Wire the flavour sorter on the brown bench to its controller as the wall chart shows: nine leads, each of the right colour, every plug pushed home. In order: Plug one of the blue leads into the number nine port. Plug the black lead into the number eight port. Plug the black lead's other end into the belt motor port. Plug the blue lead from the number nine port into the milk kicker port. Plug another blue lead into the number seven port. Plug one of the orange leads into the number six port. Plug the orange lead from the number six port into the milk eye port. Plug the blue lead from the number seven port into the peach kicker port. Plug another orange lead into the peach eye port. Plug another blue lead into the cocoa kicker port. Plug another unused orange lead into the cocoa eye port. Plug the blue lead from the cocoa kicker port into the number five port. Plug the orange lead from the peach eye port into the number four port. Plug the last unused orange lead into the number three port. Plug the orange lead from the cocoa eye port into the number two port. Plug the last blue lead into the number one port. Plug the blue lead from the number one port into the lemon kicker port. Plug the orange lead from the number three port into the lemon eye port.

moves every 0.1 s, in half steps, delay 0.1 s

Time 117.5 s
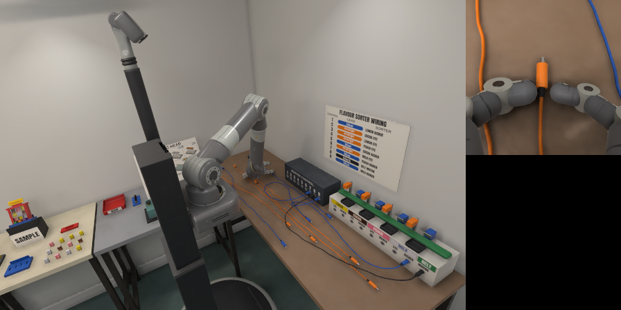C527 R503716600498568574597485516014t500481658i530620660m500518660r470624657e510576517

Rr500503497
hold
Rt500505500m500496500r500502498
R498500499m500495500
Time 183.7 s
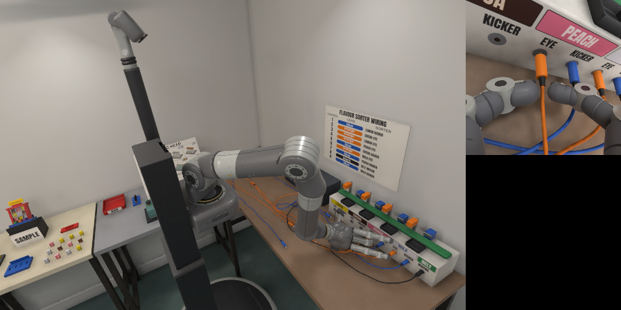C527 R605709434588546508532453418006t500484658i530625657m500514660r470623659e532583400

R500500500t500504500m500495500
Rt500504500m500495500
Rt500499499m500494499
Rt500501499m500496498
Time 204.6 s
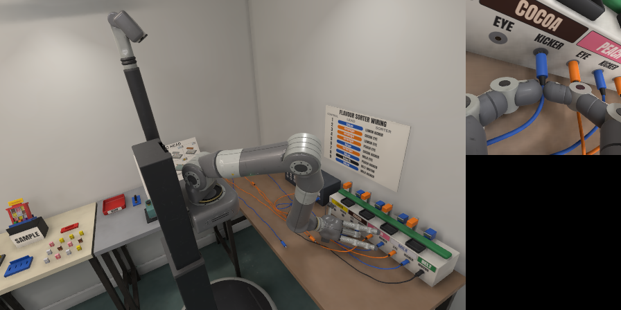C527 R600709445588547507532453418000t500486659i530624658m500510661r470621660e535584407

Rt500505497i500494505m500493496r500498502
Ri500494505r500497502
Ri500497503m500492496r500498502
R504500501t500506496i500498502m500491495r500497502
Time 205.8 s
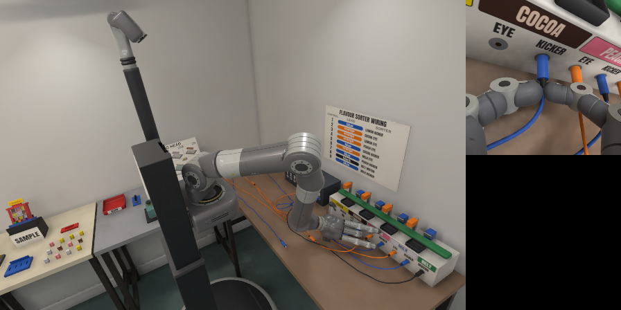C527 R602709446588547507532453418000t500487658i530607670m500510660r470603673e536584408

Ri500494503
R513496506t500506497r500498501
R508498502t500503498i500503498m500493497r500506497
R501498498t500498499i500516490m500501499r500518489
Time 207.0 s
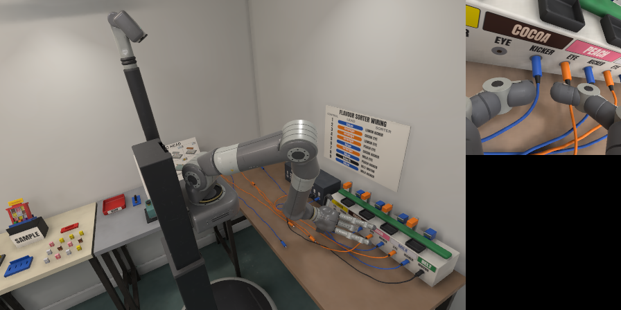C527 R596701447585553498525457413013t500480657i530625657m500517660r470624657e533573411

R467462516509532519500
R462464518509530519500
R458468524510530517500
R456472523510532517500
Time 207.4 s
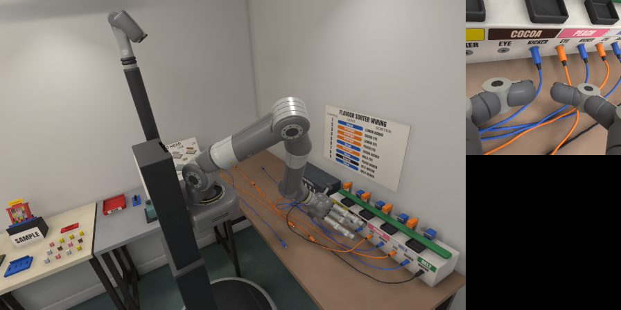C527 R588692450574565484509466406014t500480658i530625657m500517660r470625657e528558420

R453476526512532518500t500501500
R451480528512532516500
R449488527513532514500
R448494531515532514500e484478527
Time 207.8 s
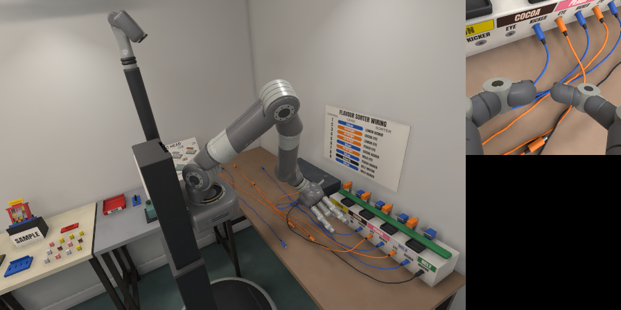C527 R577687455561575474490475404013t500481658i530625657m500517660r470625657e523548429

R447500533513532514500e491486524
R447504535513532512500e496492528
R446510537514534510500e503498528
R444516536512534510500e509504527
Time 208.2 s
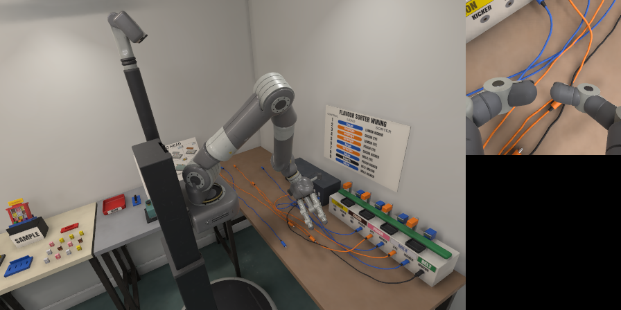C527 R565687462547583470469484406013t500481658i530625657m500517660r470625657e521544435

R444520536512534510500
R444524536512534508500
R444528536509534505500
R446530537507536504500e524524540
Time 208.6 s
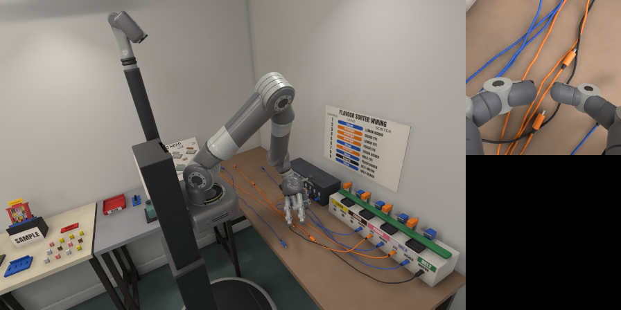C527 R552691470534588467446490416013t500481658i530625657m500517660r470625657e523545442

R446534537508536502500e526530541
R447536535506534502500e525532544
R454538531502532501500e524536546
R464536525500528500500
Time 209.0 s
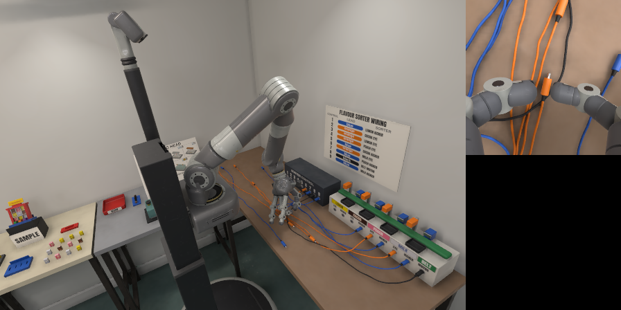C527 R540698478524590464425493434013t500481658i530625657m500517660r470625657e528551452

R478522512499516502500
hold
hold
R500500500
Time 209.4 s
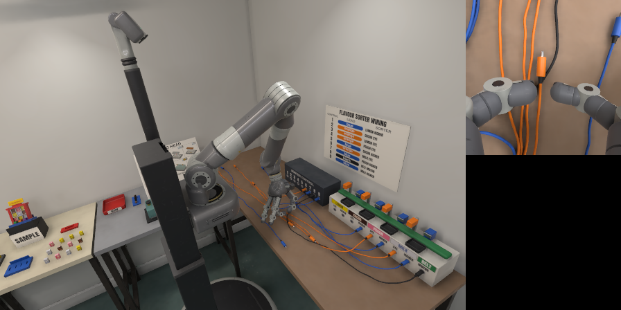C527 R535703481518590461417493444013t500481658i530625657m500517660r470625657e531556458

hold
hold
R504520493498502499500
R508538488497504497500
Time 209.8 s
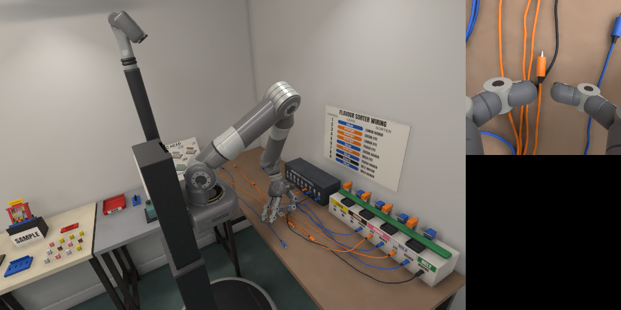C527 R535703481518590461417492444013t500481658i530625657m500517660r470625657e531556458

R508546488497504497500
R508542488496504499500e524542511
R505534489e520536503
R506524493e512524501
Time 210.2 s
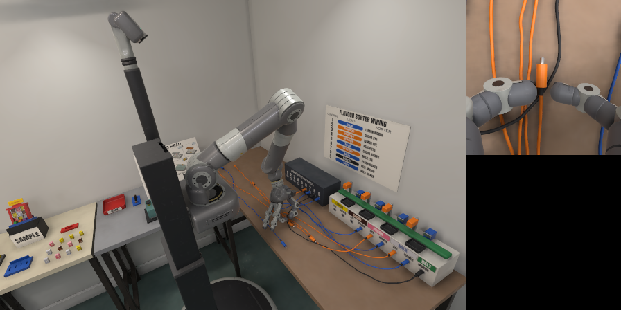C527 R536712478518589458416492447013t500481658i530625657m500517660r470625657e536564461

R503514497
R500508500t500504500m500496500
R498504499m500495500
R498502499t500504501m500495500
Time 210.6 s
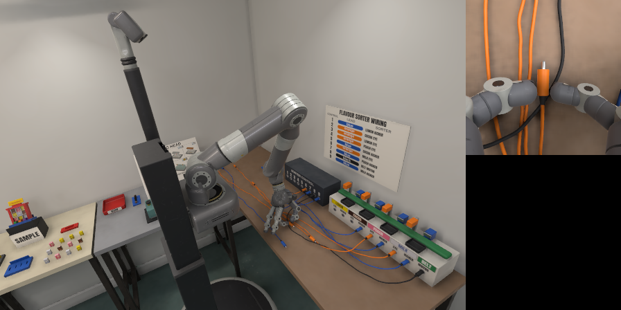C527 R537716477518589457415492447012t500482657i530625657m500517660r470625657e538568461

R499502498t500503501m500495500
Rt500500499m500497499r500500501
R499504498t500503498i500497503m500493496r500497503
R499504498t500506497i500493506m500489494r500493506
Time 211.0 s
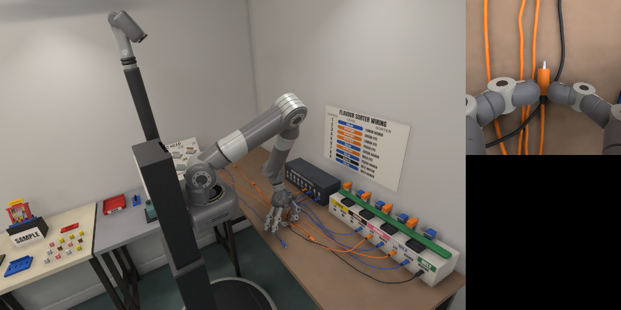C527 R537716477518589458415492447005t500484658i530625657m500513661r470625656e538568461

R498498499t500507497i500491508m500488493r500493506
R499494498i500492506r500492506
R501486496i500492506r500492506
R504478495t500505498i500492506m500492496r500492506
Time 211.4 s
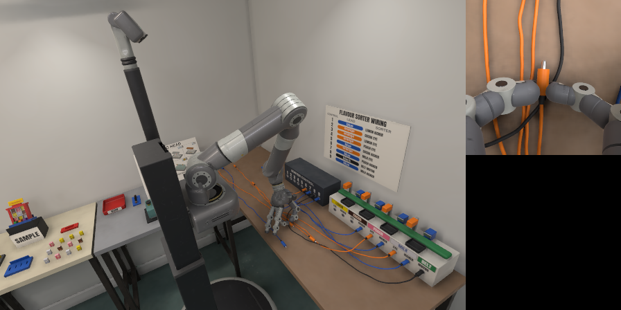C527 R537716477518589458415492447005t500484658i530616664m500513660r470618663e537567461

R502484494t500503498i500492505m500494497r500492505
R501494498i500495504r500492505
Ri500498501r500492505
Ri500498501r500492504
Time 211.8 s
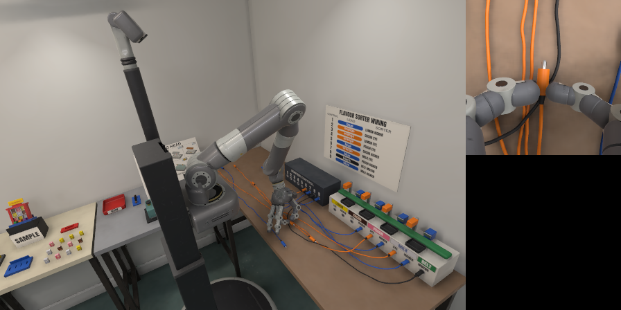C527 R537713476518589458415492447005t500484658i530607671m500513661r470607670e536564460

R502498499i500499500
R516490496498492499500i500498501
R529484494498486499500i500498501e495488480
R537482494500482500500i500496502e495488472
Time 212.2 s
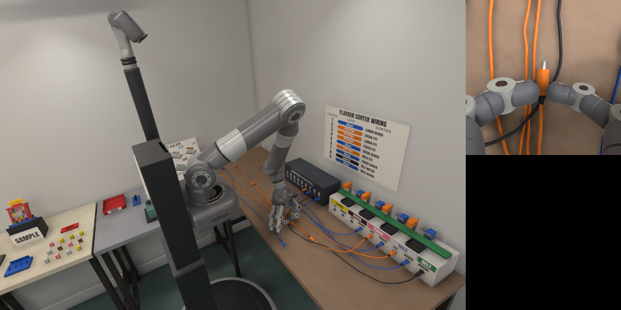C527 R539712476519588457417492445005t500484658i530606671m500513661r470599674e536564459

R542484491500478500500t500504498i500496502m500493496r500498501e495488472
R546492490501476498500t500505497i500495502m500492495r500497502e499494475
R548498491501474498500i500495502m500491495r500497502e501500473
R552500492498474499500t500506497i500495502m500490495r500497501e504502472
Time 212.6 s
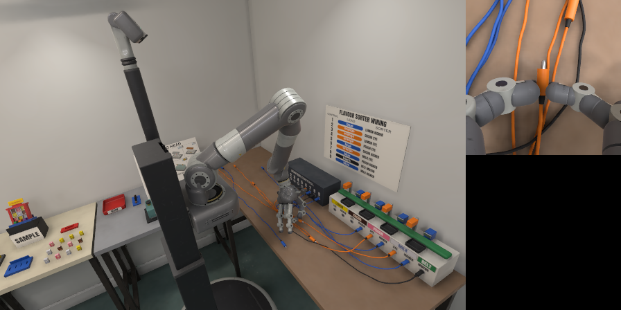C527 R548709474526588461426492433005t500484658i530601673m500512660r470598674e535561453

R555500490498472499500t500507496i500496502m500489494r500498501
R555500488500472500500
R555500488501472498500
R555504488501472498500r500499500
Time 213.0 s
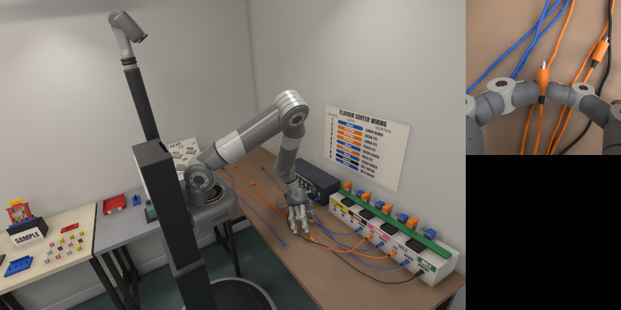C527 R560709472533588466442491419005t500484658i530596676m500512660r470595676e535562447

R555510490500472500500e506514462
R553512490500472500500e507518460
R551514489501474498500e505518466
R548518491501476498500e506520471
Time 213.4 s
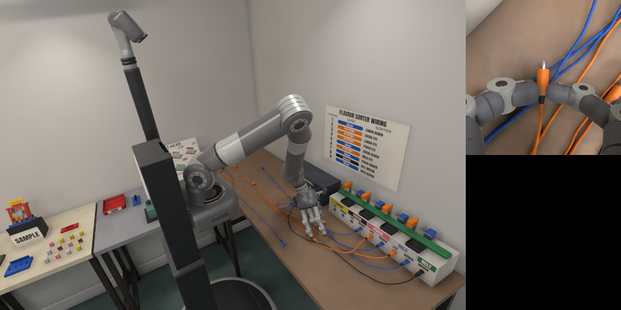C527 R572711470540588473461490408005t500484658i530595676m500512660r470596675e536564439

R546520490501478498500e507522469
R544520490503478497500r500495503
R538522490505480497500r500494503
R527522493r500493504
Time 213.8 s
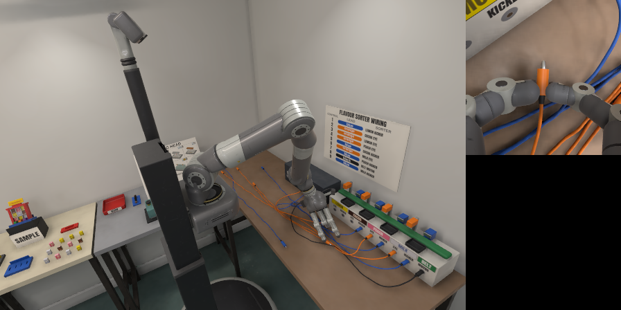C527 R582713469543588478476487404005t500484658i530595676m500512660r470607669e538568436

R511516497507494496500t500505497m500491495r500497502
Rt500502499m500497499r500499501
Rt500499500m500501500r500500501
Rt500498500m500502500r500499500
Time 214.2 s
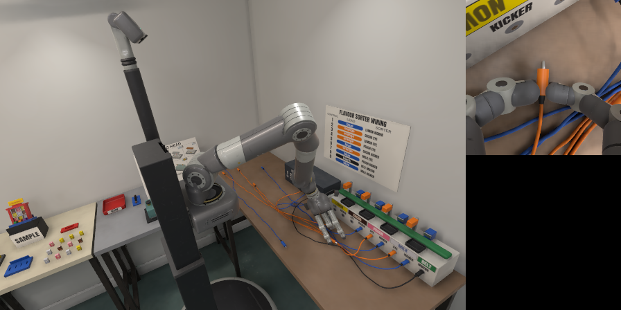C527 R585715468544588480481487403005t500484658i530595676m500512660r470607669e538570434

Rt500496500m500504500r500498501
Rr500498501
Rt500498500r500497502
Rr500496503
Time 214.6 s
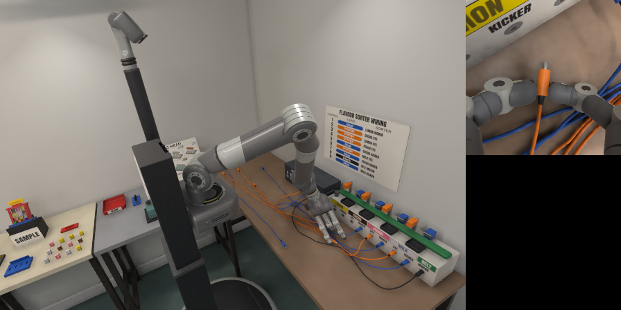C527 R585716468544588481481488402011t500481658i530595676m500515661r470610668e538570434

Rr500495503
Rr500494503
R498504499503500497500r500494503
R496504499499500487500r500493504
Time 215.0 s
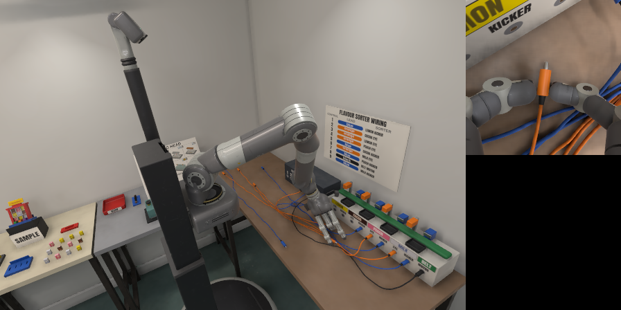C527 R585716468545587481482488402012t500480658i530595676m500516661r470610668e538570433

R496504501496502478500r500493504
R496504501493502473500r500493504
R494504500494504471500r500493504
R493504502494504471500r500493505
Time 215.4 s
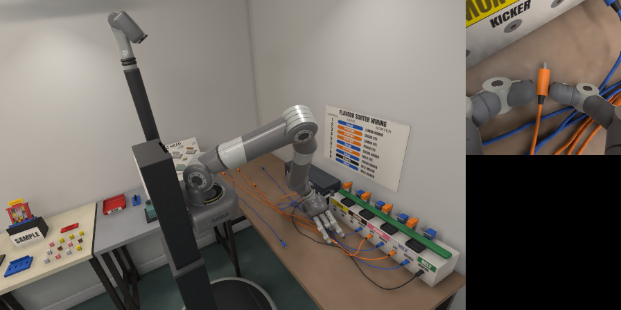C527 R585715468555580476479485403013t500480658i530595676m500516661r470608668e540573438

R493504502493502473500r500493504e517540534
R495504503497502481500r500493504
Rr500493504
hold
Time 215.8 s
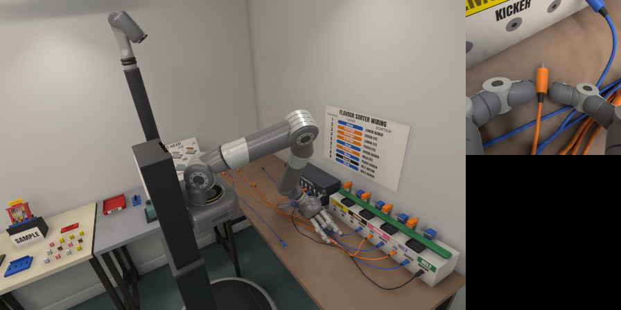C527 R584715468567568470476482405013t500480658i530595676m500516661r470607669e543579445

Rr500492504
R498502499504504499500
R498504499505512497500
R500506500505518497500
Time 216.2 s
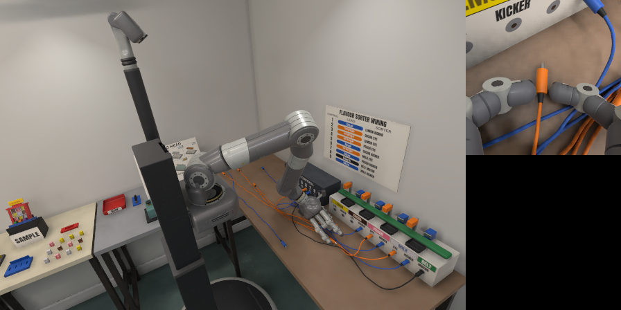C527 R584715467567567469475481405013t500480658i530595676m500516661r470606670e543580446

R498506501504514499500r500493504
R495506503507508498500t500505500i500530481m500494500r500517489
Rr500518488
R496504499t500505500m500494500r500515489
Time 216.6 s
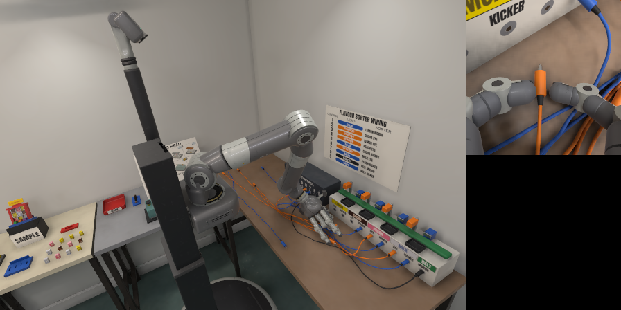C527 R585715467565567465468481407011t500481658i530602673m500515661r470609668e544580448

Rt500500499m500498499r500506495
Rt500503498i500500499m500494496r500501499
Rt500505497i500495504m500490494r500497503
Ri500493506m500491495r500491507
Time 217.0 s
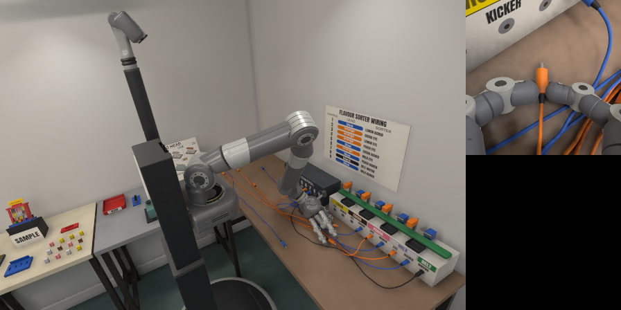C527 R584716467565567465467484407005t500483658i530624658m500512661r470623658e544581448

Rt500504498i500492506m500494497r500492506
Ri500492506m500493497r500492506
Rt500505498i500492506m500492496r500492506
Rt500506497i500492505m500491495
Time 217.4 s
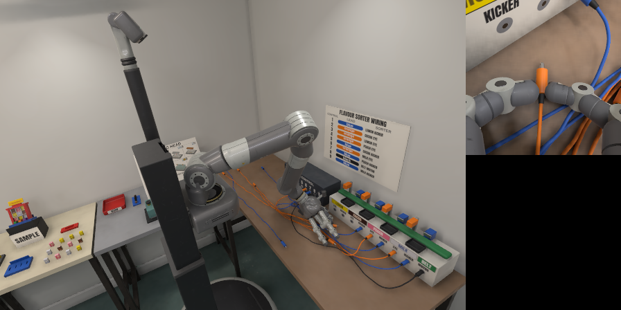C527 R584716467565567465467484407005t500483658i530614665m500512661r470619661e544581448

Ri500492505m500490494r500492506
R501502502t500507496i500492505m500488494
Ri500492505m500488493r500492506
Ri500492504
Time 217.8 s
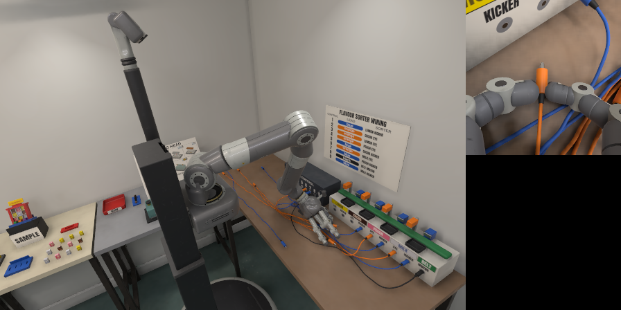C527 R584716467565567464467483407005t500483658i530605671m500512661r470618663e544581448

Ri500495502
R501502502502500499500i500497501
Ri500497501
hold
R502496501
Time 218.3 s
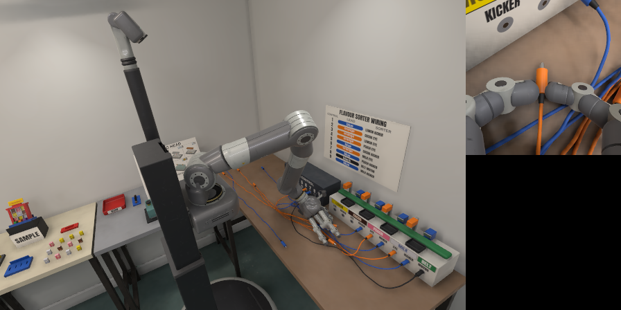C527 R584716467565567464467483407005t500483658i530596675m500512661r470617663e544581448

R502488501
R506476500501496498500r500492506
R515466498498492499500r500492505e490472485
R520462495494484500500t500506497i500499501m500491495r500492505e488468478
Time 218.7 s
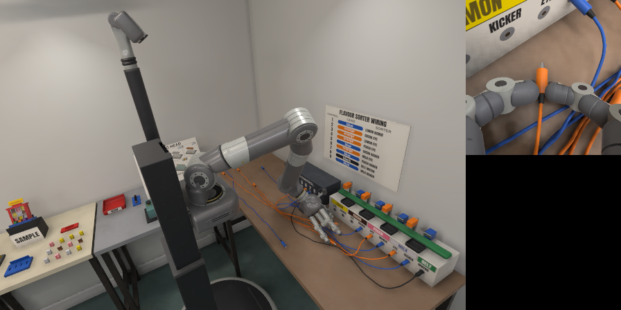C527 R585712467566567465469482407005t500483658i530595676m500512661r470610669e543578448

R522462488487474501500t500504498m500494497e486466477
R519464478485470500500i500501499r500495503e484466477
R512466472485468500500t500505497i500501499m500492495e482464468
R501472465484468500500t500506497m500491495r500497501e482466462
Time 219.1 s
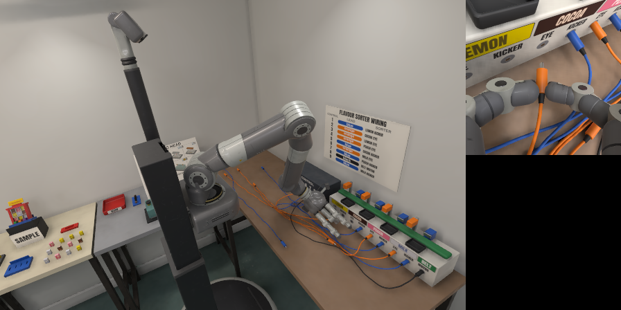C527 R589704464571564473487474404005t500483658i530595676m500512661r470603673e540570443

R490480460484468500500m500490494e483474464
R489496464483468501500t500507496i500499501m500489494r500498501e491490466
R498516470483470501500t500508496m500488493r500496502
R509532484485470500500
